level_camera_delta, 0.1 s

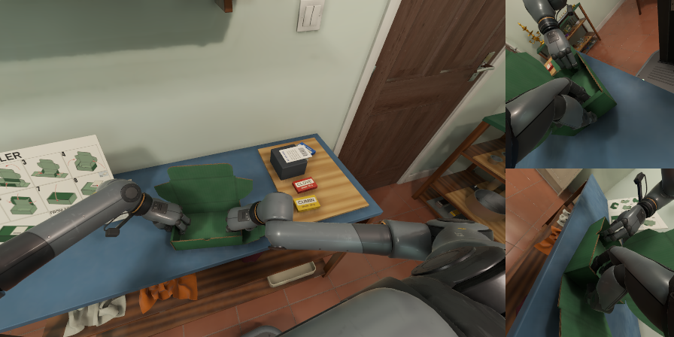R -43 640 335, -1 95 32, -100 -1 -1, 0, tips 16 37 108, 24 50 109, 6 45 63, -14 43 56. L -255 630 320, -4 100 4, -100 -4 -8, 8, tips 17 -43 124, 25 -67 123, 6 -67 123, -14 -43 55. Base. Camera 1448, 0 73 69, 100 0 0

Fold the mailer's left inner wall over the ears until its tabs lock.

R502507501500499499500t507520487i499481486m500500500r500500500 L496518496494499500493t501492497i500501500m500500500r500501503 B500500500
